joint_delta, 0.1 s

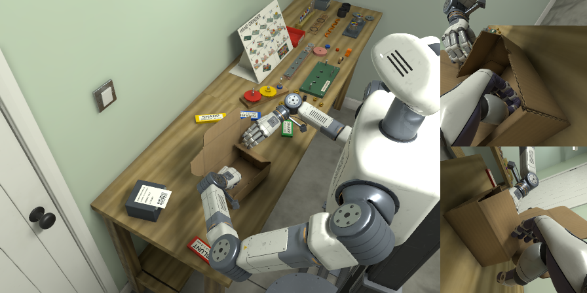R joints -9 22 23 97 87 -79 -111, 444 -312 98, 56 26 -79, 9 93 36, 73, tips 15 2 125, 21 87 126, 4 93 125, -12 92 121, -27 93 108. L joints 45 10 -79 67 94 -42 -83, 464 -125 16, 16 -26 -95, 37 91 -19, 0, tips 12 -44 122, 20 -52 123, 4 -55 125, -12 -56 121, -28 -58 109. Torso joints 873. Base. Camera 190 669 1136, 26 -63 -73, -92 -39 2

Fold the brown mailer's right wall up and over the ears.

R501476476506463533487497t500506500i500500499m500498500r500495500l500496501 L491489499467504498476500t503497499i500501500m500501500r500500500l500499500 T499 B500500500
